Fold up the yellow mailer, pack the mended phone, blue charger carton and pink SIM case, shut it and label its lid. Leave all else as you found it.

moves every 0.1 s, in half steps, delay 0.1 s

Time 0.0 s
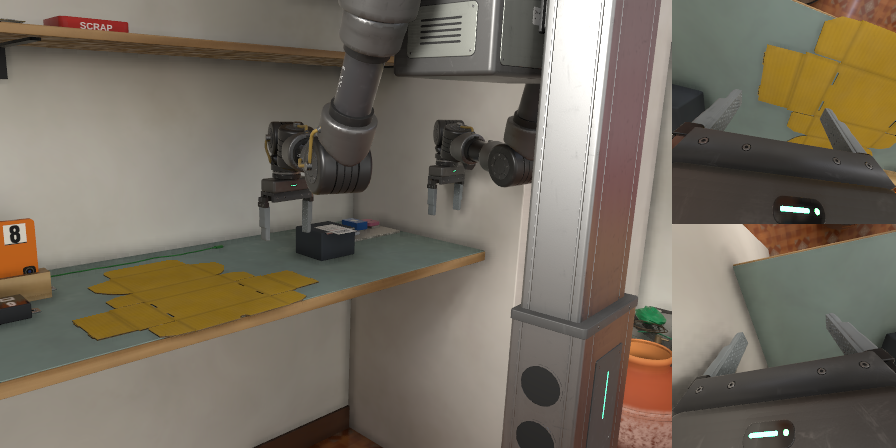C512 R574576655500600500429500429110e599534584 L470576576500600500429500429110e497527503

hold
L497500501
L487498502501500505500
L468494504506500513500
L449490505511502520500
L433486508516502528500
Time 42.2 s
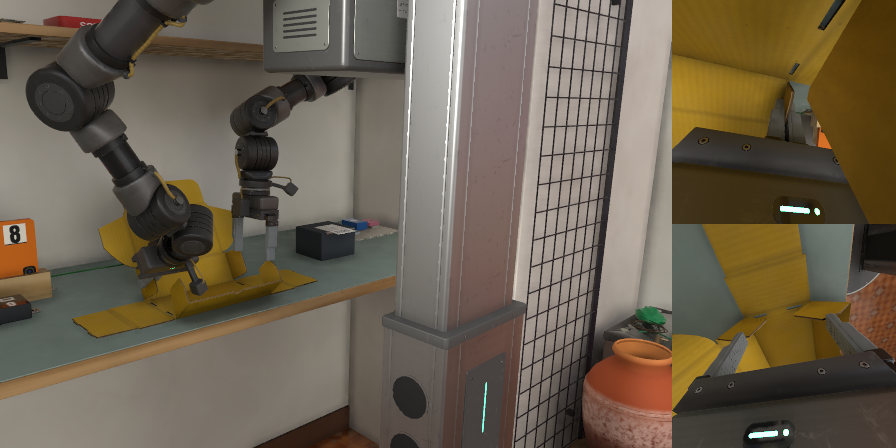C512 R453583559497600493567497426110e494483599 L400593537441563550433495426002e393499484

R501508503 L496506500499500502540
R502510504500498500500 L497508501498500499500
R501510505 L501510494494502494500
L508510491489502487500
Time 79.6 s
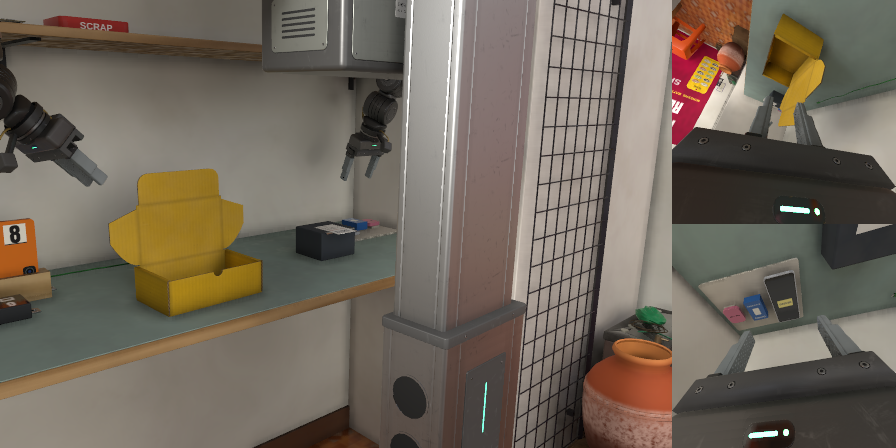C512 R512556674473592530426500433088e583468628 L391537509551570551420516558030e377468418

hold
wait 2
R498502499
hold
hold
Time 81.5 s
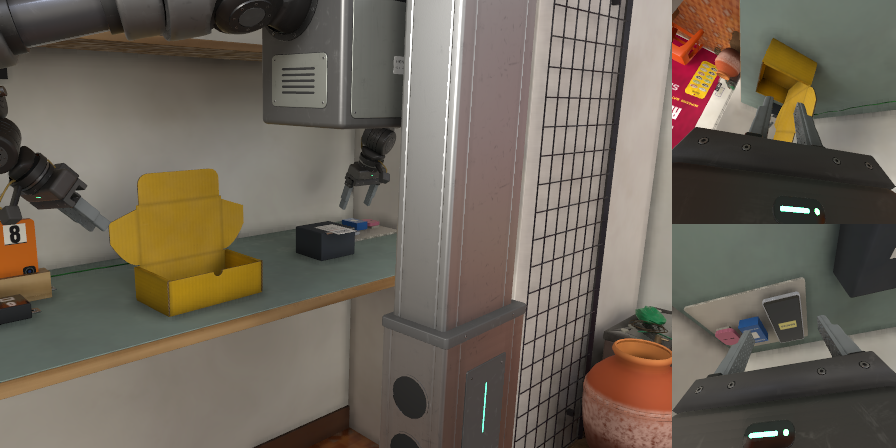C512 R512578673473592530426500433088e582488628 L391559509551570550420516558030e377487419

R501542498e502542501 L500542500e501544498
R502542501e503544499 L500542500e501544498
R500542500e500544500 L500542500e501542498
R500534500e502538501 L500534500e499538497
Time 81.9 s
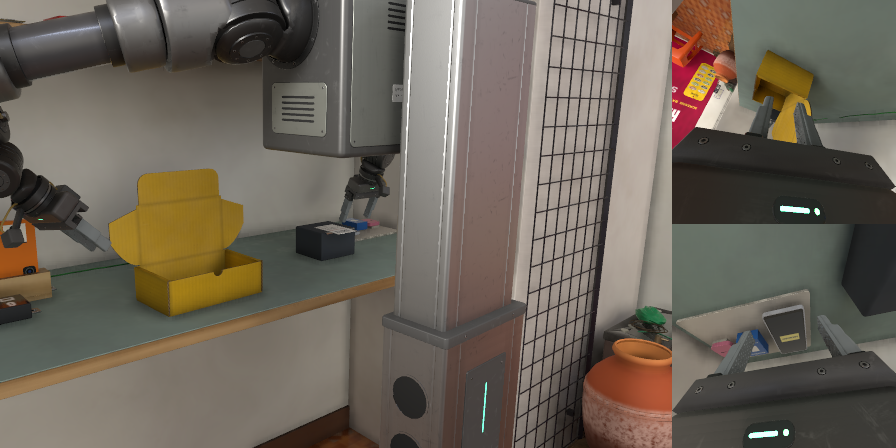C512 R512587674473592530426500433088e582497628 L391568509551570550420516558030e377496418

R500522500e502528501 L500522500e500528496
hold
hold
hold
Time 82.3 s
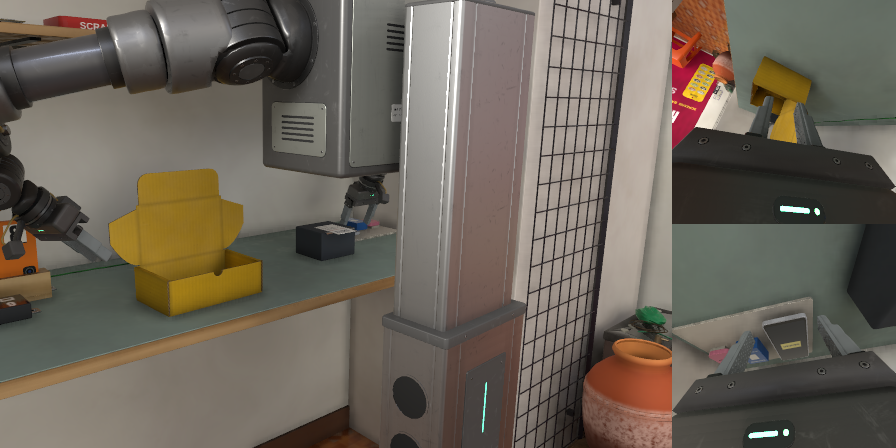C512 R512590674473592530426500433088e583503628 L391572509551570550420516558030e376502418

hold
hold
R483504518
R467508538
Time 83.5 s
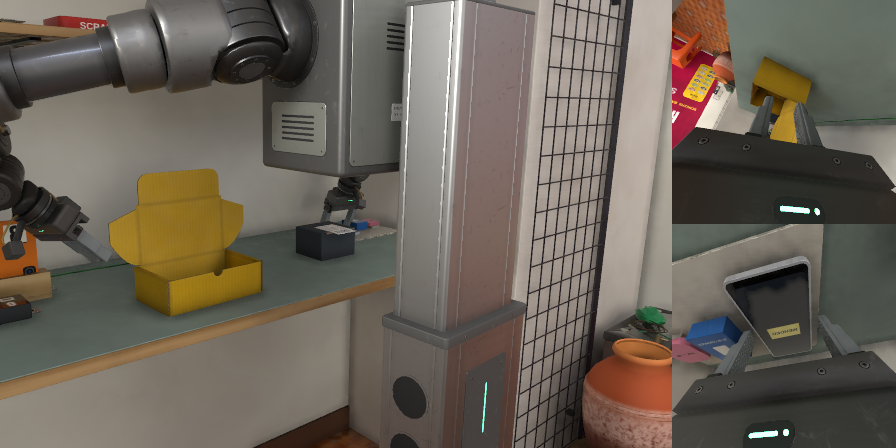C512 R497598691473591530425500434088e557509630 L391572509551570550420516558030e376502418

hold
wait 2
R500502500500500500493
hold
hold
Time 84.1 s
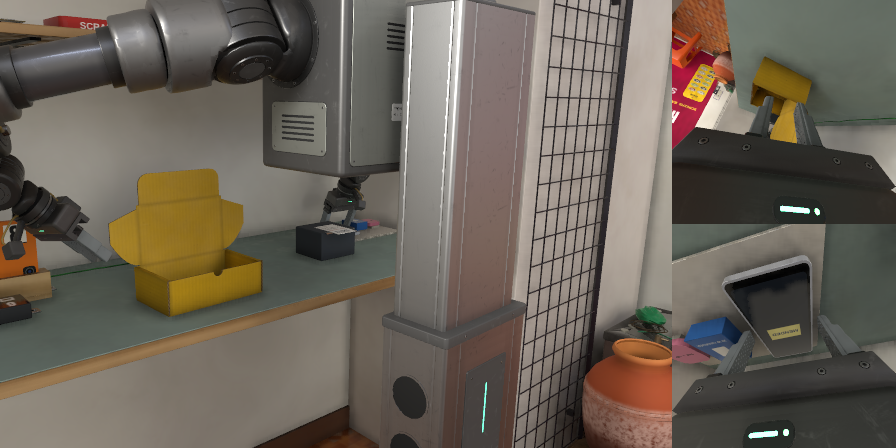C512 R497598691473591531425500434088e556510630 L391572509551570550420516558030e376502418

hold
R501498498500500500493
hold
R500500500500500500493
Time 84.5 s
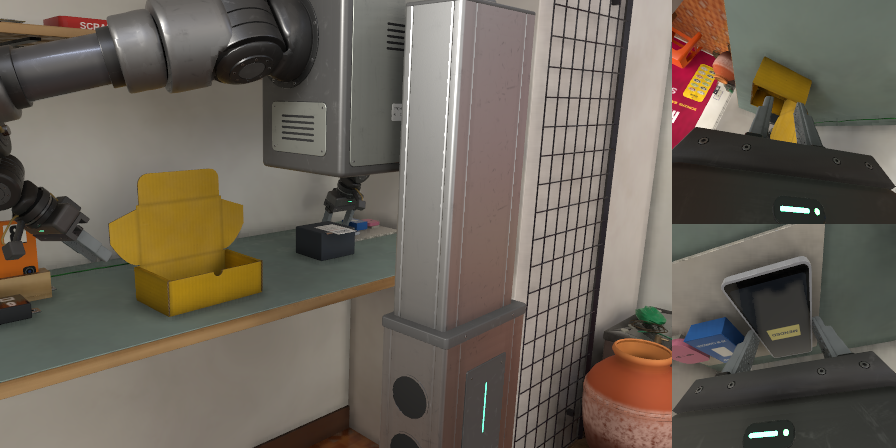C512 R497598691473591531425500434074e556510630 L391572509551570550420516558030e376502418

hold
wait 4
R500498500
R500482500
R501464498
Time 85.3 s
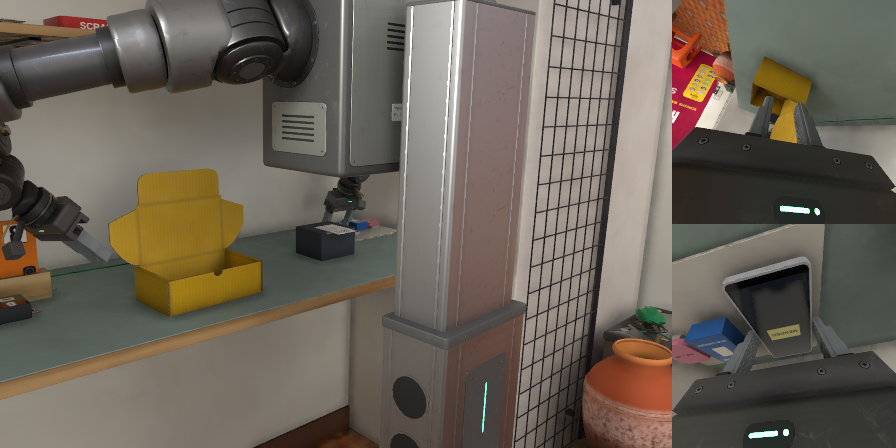C512 R497598691473591531425500434073e557510630 L391572509551570550420516558030e376502418

R502446485500496500500
R504436468500490500500e545460510
R506436441500480500500
R510444418500472500500
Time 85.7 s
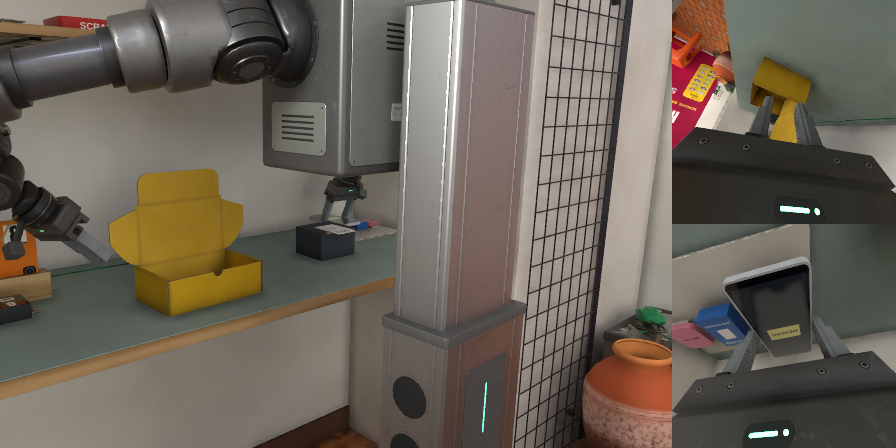C512 R497588687472591530427500431073e563504631 L391572509551570550420516558030e376502418

R508452405500468500500
R505456402499466502500
R497464397497464501500
R491472394498462499500
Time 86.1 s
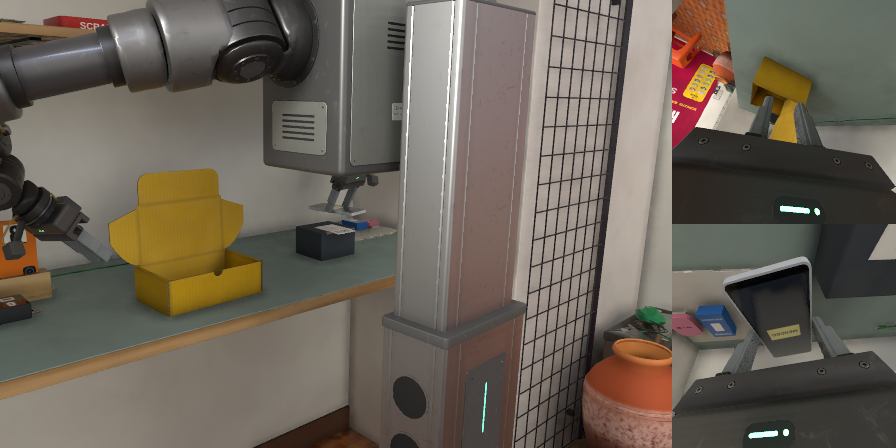C512 R499577669466591524444501417073e578498631 L391572509551570550420516558030e376502418

R482482398500462500500
R477488399500462500500e504494500
R474494400498462499500e494496503
R473496402498462499500e486502504
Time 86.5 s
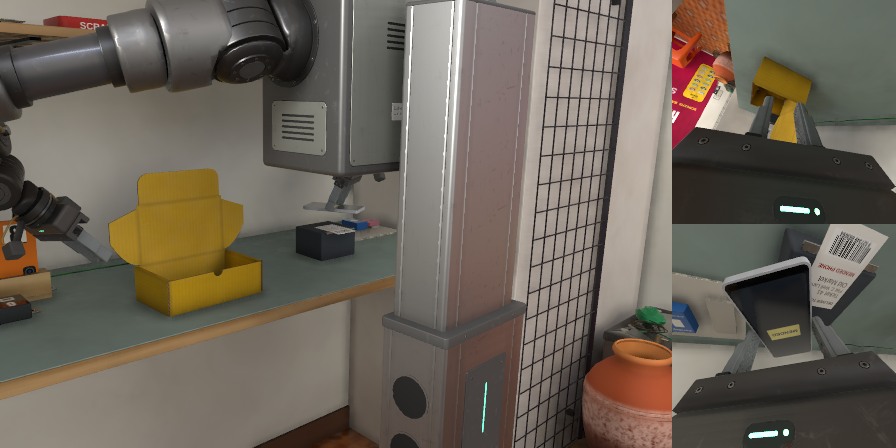C512 R496573647461591514468501405073e582497630 L391572509551570550420516558030e376502418

R472498404500462500500e482506503
R473498402499464502500e473508503
R469498402497464501500e465510505
R464498401498462499500e452512507
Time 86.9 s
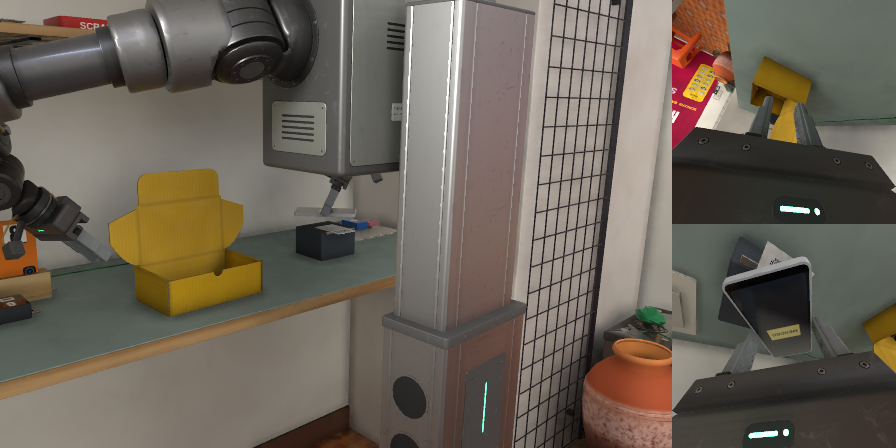C512 R490572626459591502495501400073e578497631 L391572509551570550420516558030e376502418

R457498402500462500500e439514506
R452500403500464500500e428516505
R448502406500468500500e420518503
R444504408500468500500e410516500
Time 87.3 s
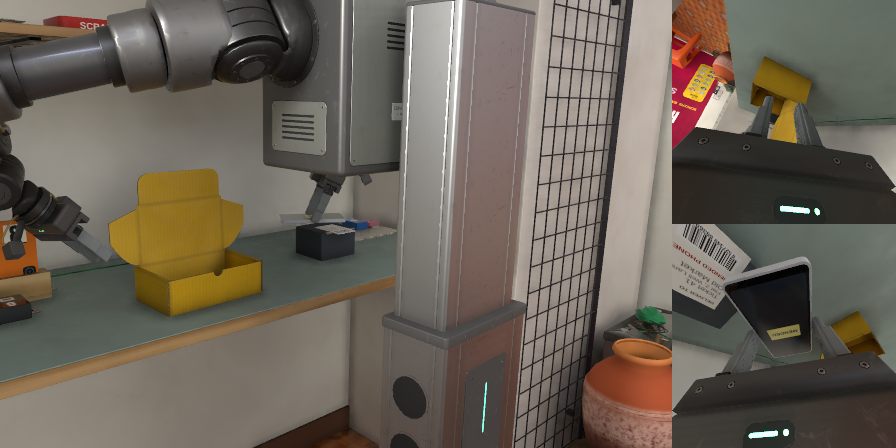C512 R481572605460591491523500403073e565501632 L391572509551570550420516558030e376502418

R439504412500470500500e406516495
R436504415500470500500e399512488
R433504416500470500500
R434506418500472500500
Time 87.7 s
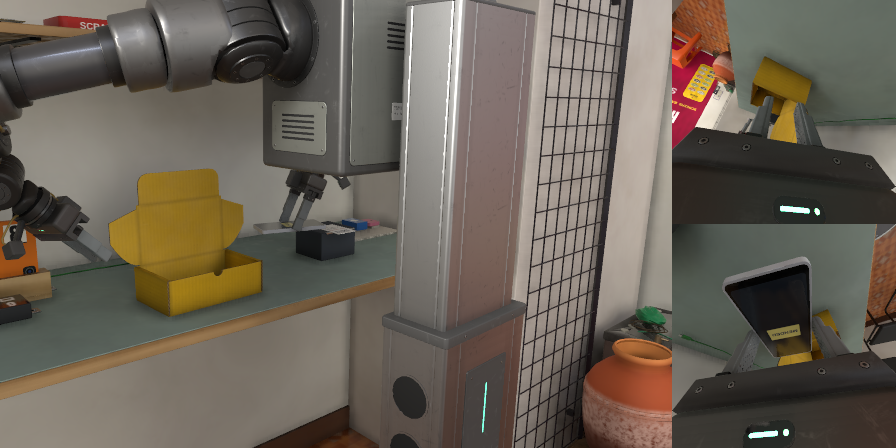C512 R468574586464591482545500411073e545504631 L391572509551570550420516558030e376502418

R432508417499474502500
R431508419499478502500
R428508424500482500500
R425510430500486500500
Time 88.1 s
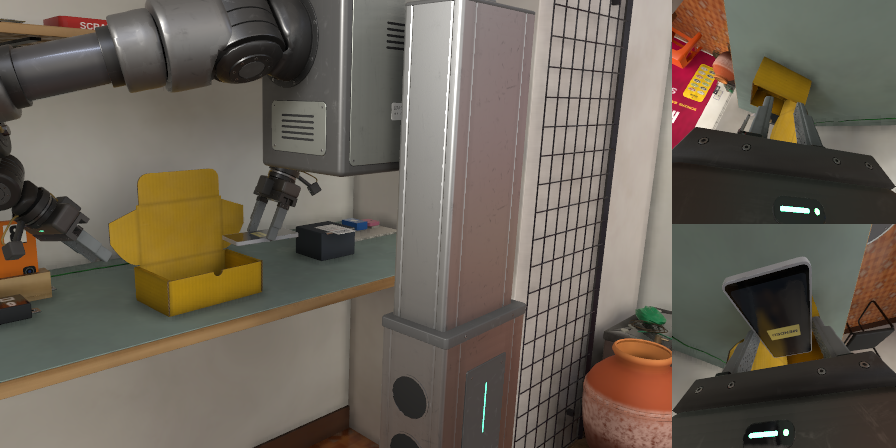C512 R453576568468591475561500421073e523508624 L391572509551570550420516558030e376502418

R423512433500490500500
R427514438500494500500e421506445
R434512446499494502500e432502450
R444510457e447502456
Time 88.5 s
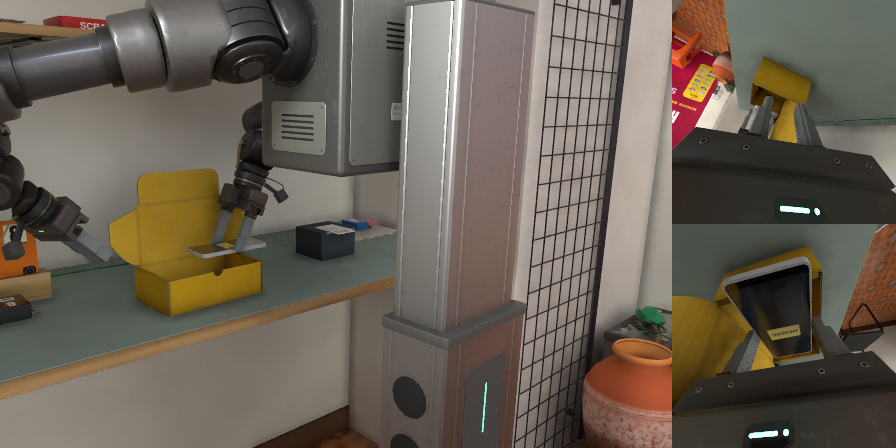C512 R437579554471592473568500426073e504510612 L391572509551570550420516558030e376502418

R457506466499498502500
R470504476502498501500
R485502487
hold
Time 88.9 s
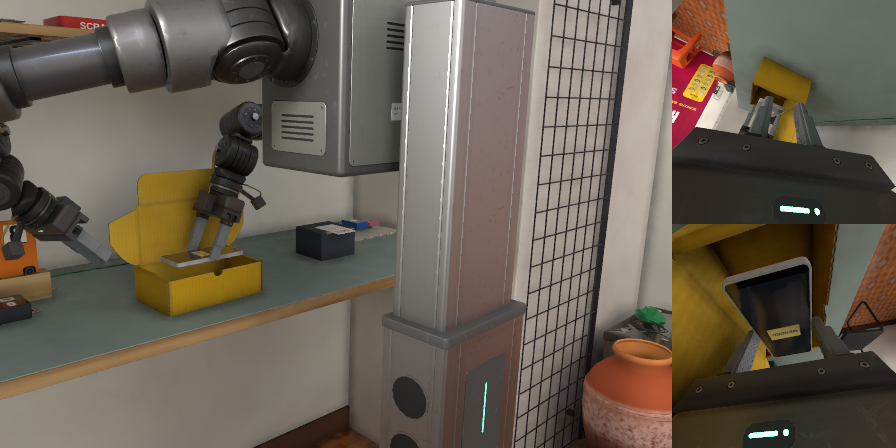C512 R427581546471591472570500428073e494510604 L391572509551570550420516558030e376502418

hold
hold
hold
hold
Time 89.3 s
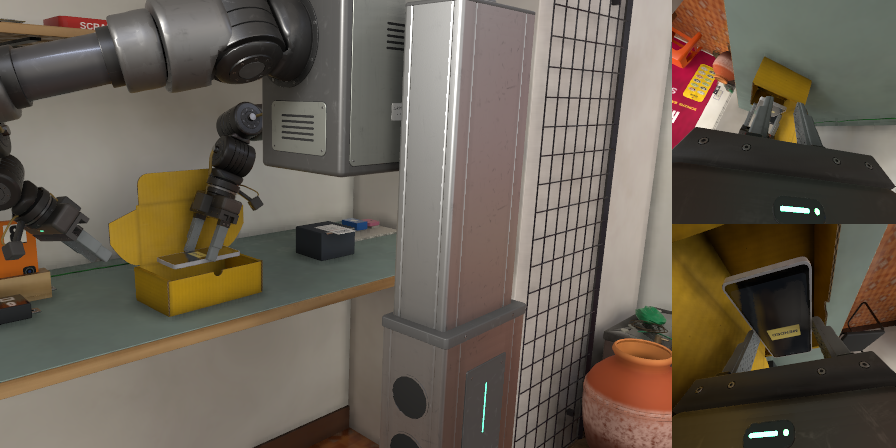C512 R427581545471591472570500428073e494510603 L391572509551570550420516558030e376502418

R502498501
hold
R502496501
hold
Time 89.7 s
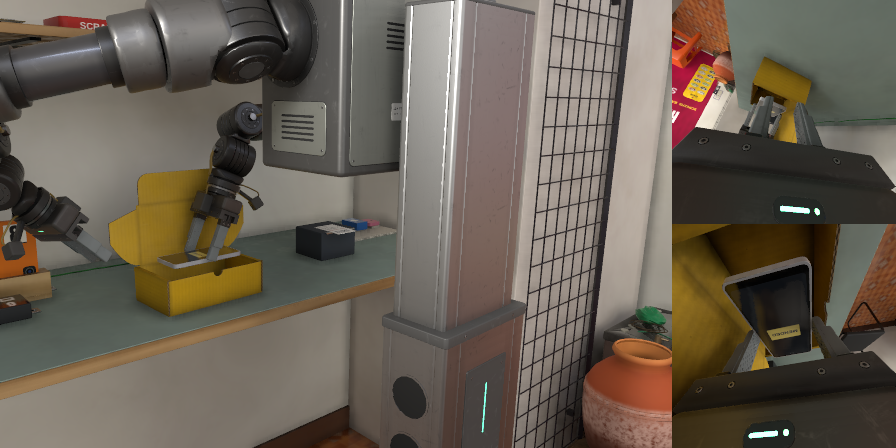C512 R427581545471591472570500428073e494510603 L391572509551570550420516558030e376502418

hold
R500524500
R500550500
R503568499
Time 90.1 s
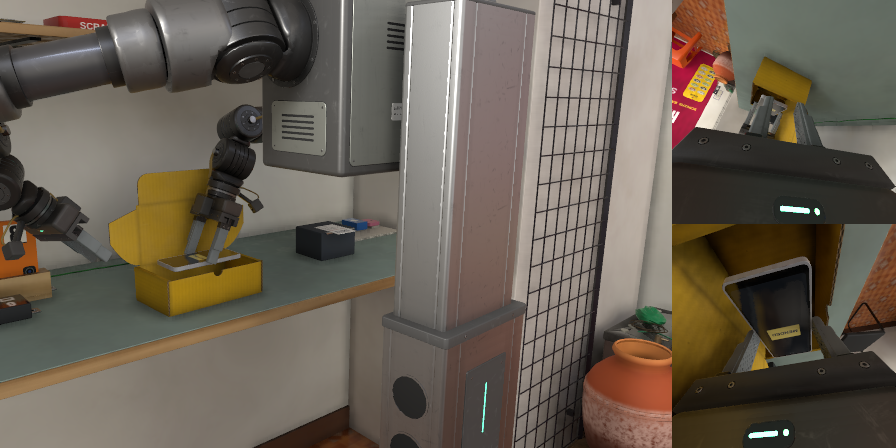C512 R427584545471592472570500428073e494511603 L391572509551570550420516558030e376502418

R502570501
R502560501
R500544500
R500528500
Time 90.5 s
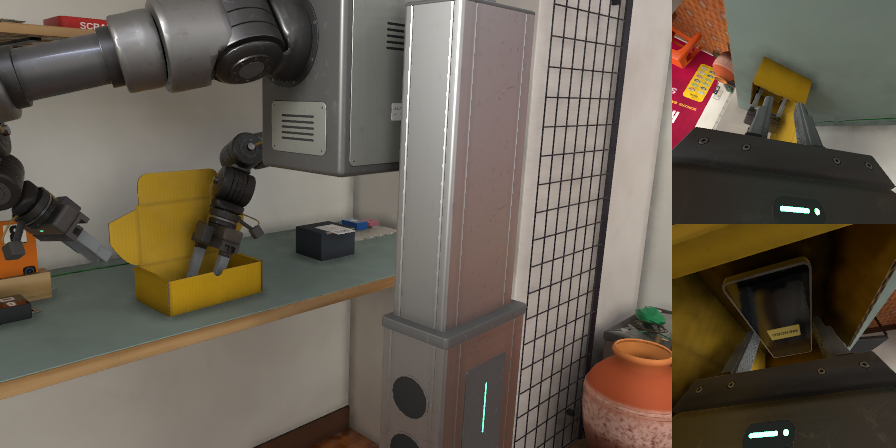C512 R427598545471591472570500428073e496520600 L391572509551570550420516558030e376502418

R502520501
R500508500
R502504501500500500500
hold
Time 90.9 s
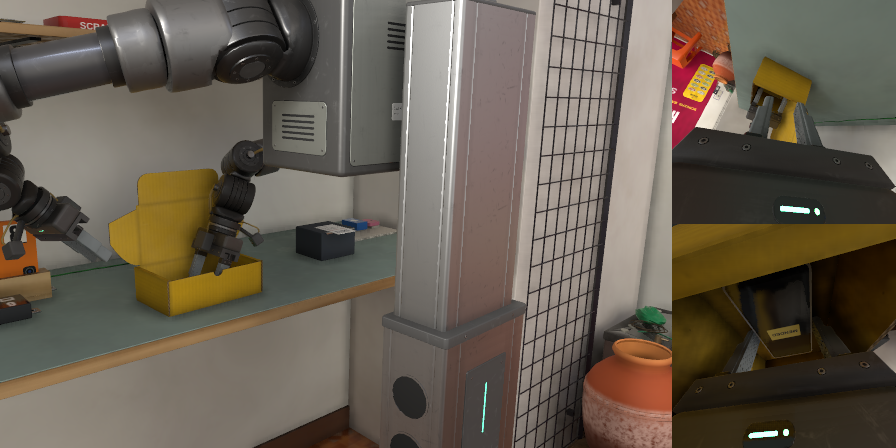C512 R427601545471591472570500428073e496522599 L391572509551570550420516558030e376502418

hold
R502506501500500500510
hold
R500504500
L500500500
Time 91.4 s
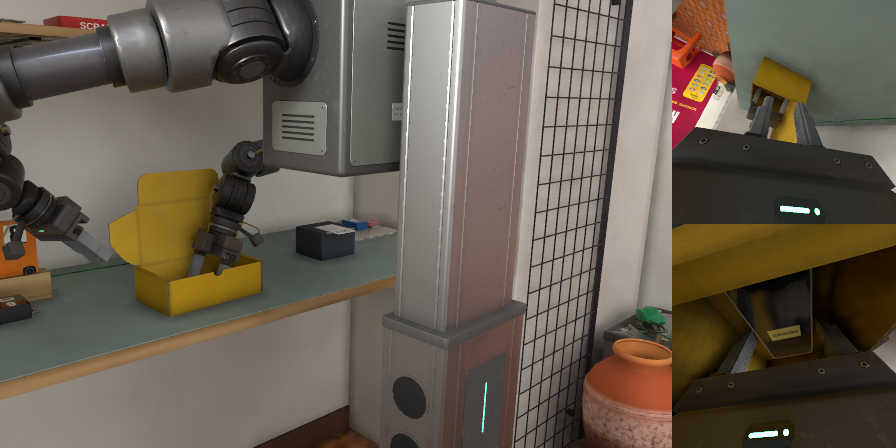C512 R427601546471591472570500428083e496522599 L391572509551570550420516558030e376502418

R503490502
R508466507
R512438511e502460529
R517420514
R525414521500502500500
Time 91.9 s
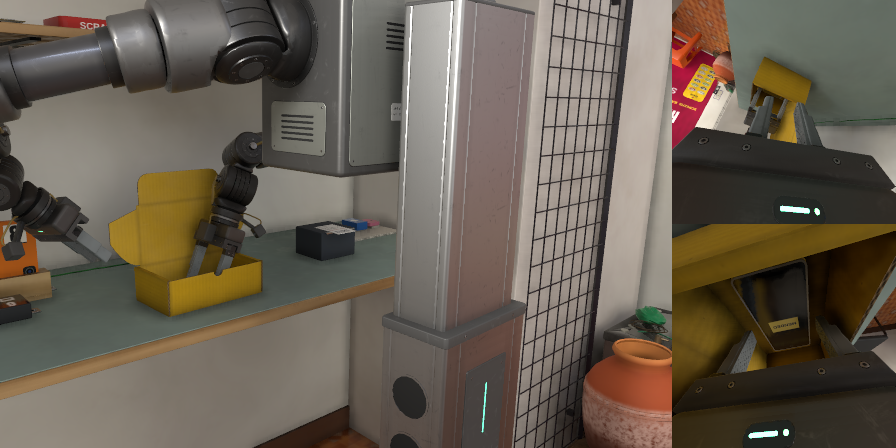C512 R428594547471591472570500428083e497518602 L391572509551570550420516558030e376502418

R535416531500504500500
R552436546500508500500
R569464560500512500500
R579484568498516499500
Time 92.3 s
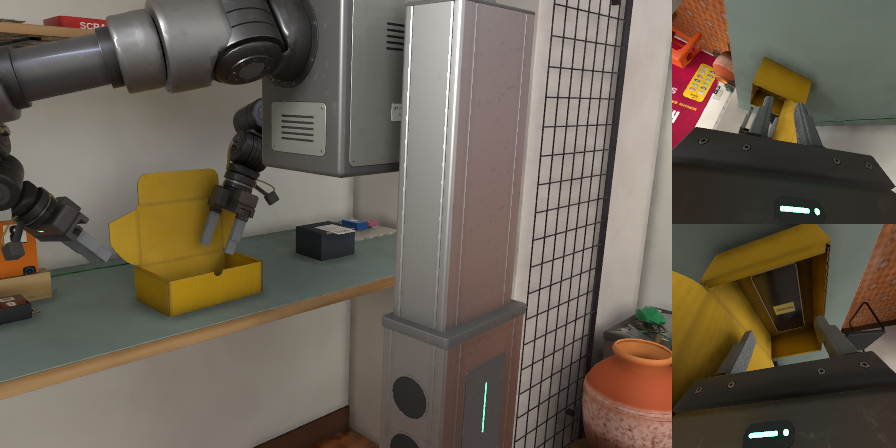C512 R436577553469591473567501426083e503509612 L391572509551570550420516558030e376502418

R584490571498518499500e595490556
R580490569500518500500e596486550
R579490571500518500500e601488544
R577492571499522502500e605490537
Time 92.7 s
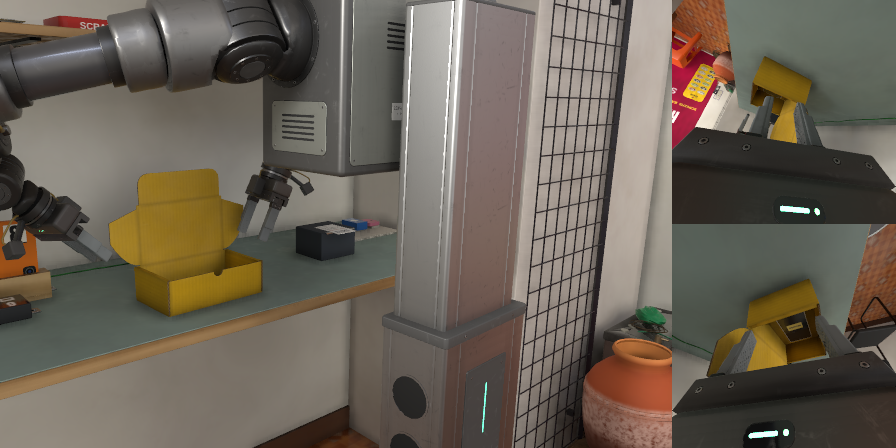C512 R453574569466591477557501418083e523507624 L391572509551570550420516558030e376502418

R575492575499526502500
R570492579500530500500
R562494577500534500500
R556496576501536503500
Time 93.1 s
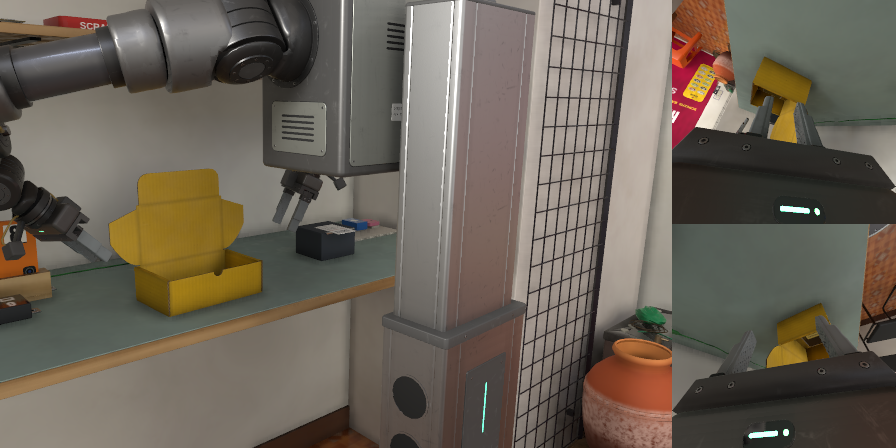C512 R469572585461591484540501409083e546504631 L391572509551570550420516558030e376502418

R555498577501538503500
R555500577500538500500
R556500580500536500500
R555502585501536503500
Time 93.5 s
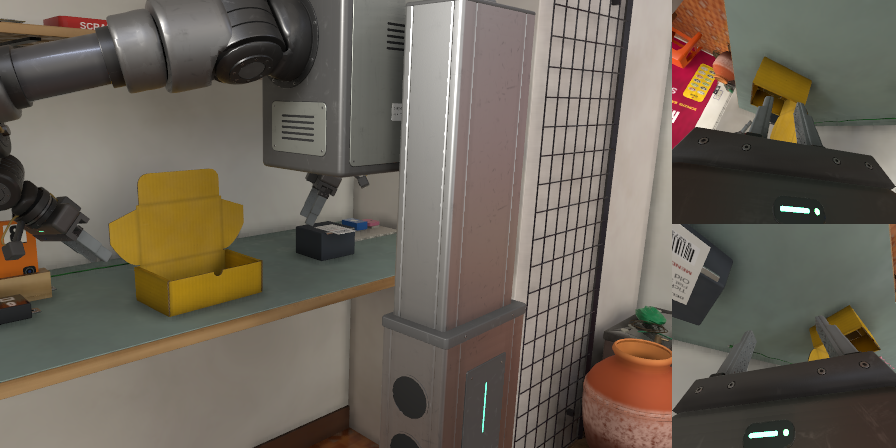C512 R481572601457590495514501401083e565502632 L391572509551570550420516558030e376502418

R558504588501536503500e580478488
R559504591501536503500e575480485
R559506594500536500500e571484485
R559508594500534500500e560486484
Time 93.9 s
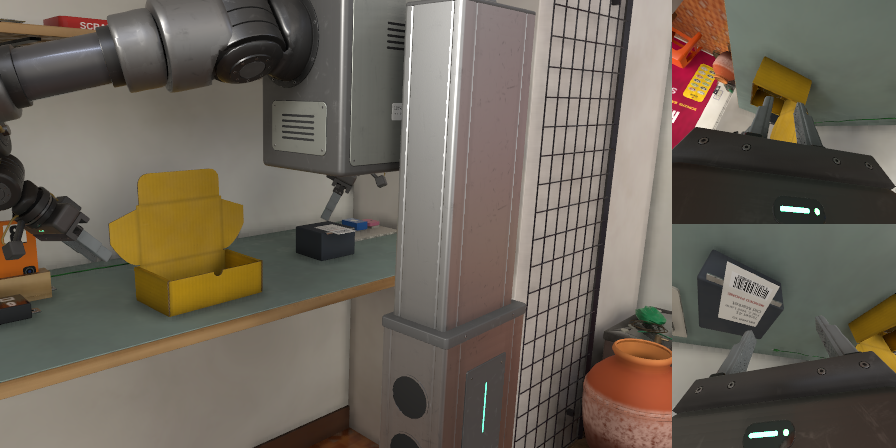C512 R493572620456590507487502401083e583498629 L391572509551570550420516558030e376502418

R559508594501534503500e552486481
R559508594501534503500e549488482
R558508593502534501500e540488486
R556510596502534501500
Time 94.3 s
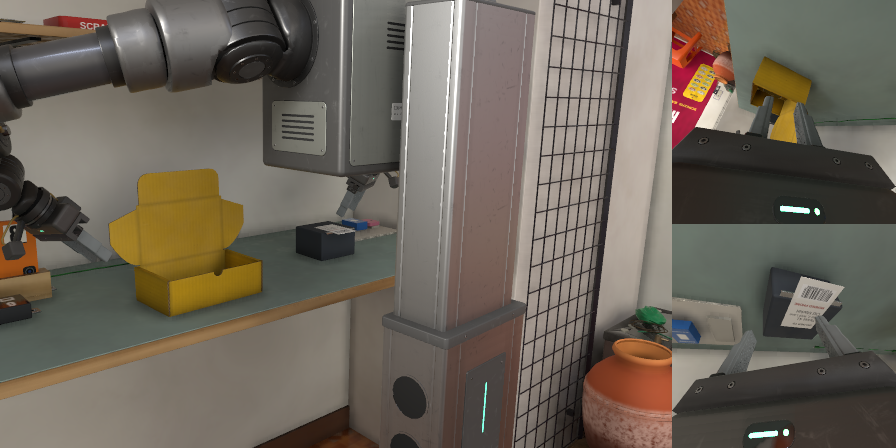C512 R506574640458589518462501407083e594496626 L391572509551570550420516558030e376502418

R548512597501532503500
R543516598499530502500
R535520600500528500500
R526522600502524501500
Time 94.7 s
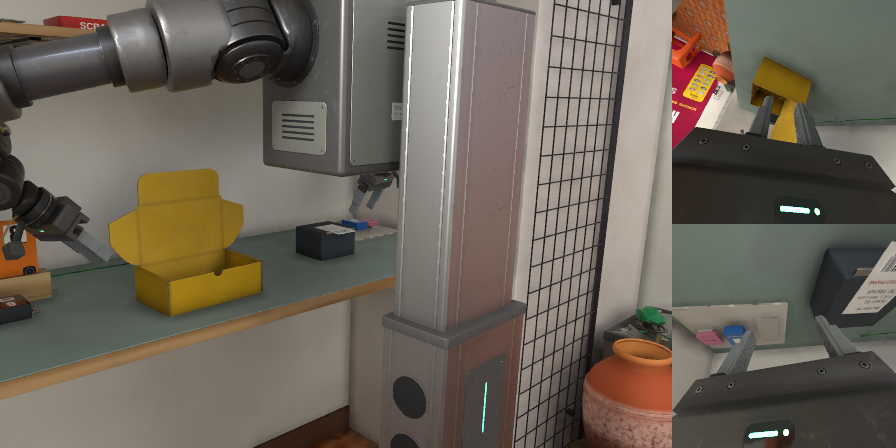C512 R517577661463589527441500419083e598495624 L391572509551570550420516558030e376502418

R519522600502522501500
R511522594502520501500
R505522581500516500500
R501518563500512500500
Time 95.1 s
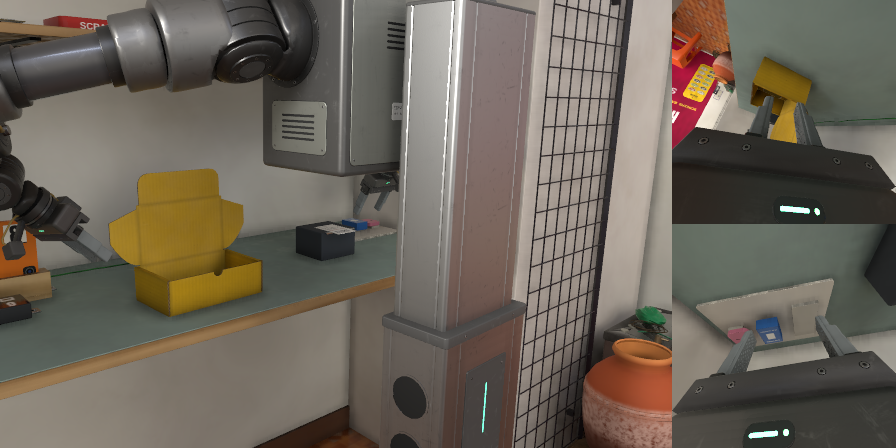C512 R521582683467588533428500430083e592498626 L391572509551570550420516558030e376502418

R500512548502510501500
R498508531
R499502513
R499500502501500498500
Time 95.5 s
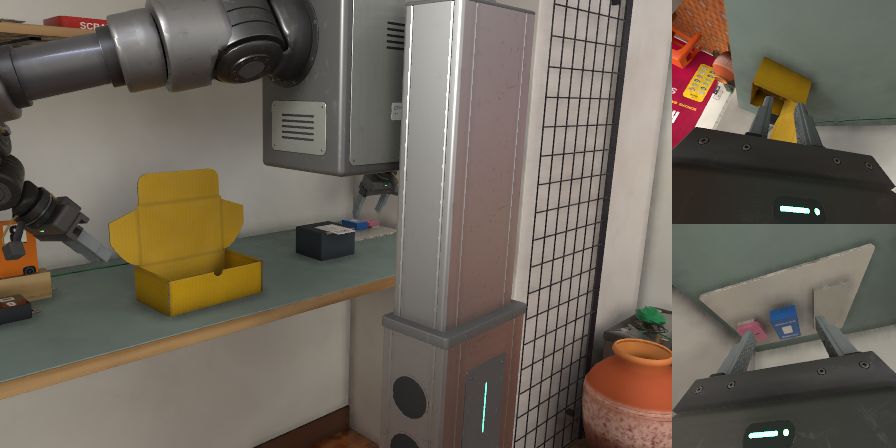C512 R522585694469588536424499436083e584501628 L391572509551570550420516558030e376502418

hold
hold
hold
hold
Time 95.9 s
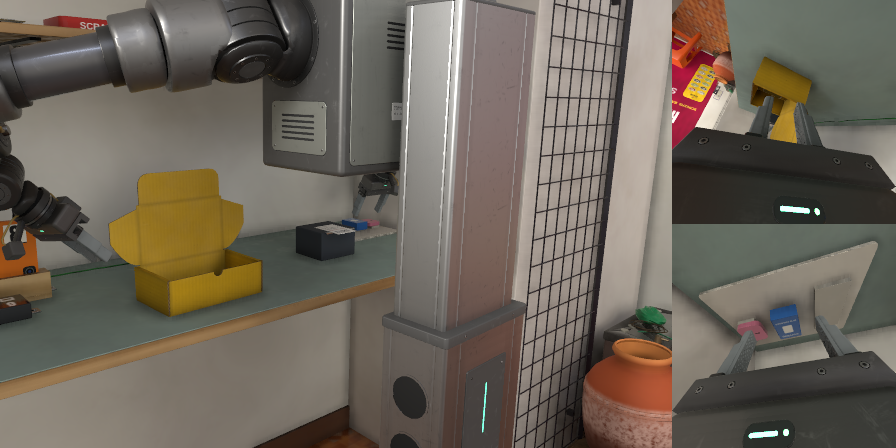C512 R522585694470588536424500436083e584501628 L391572509551570550420516558030e376502418

hold
R498500499
hold
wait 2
R486506517500500500476e473500507
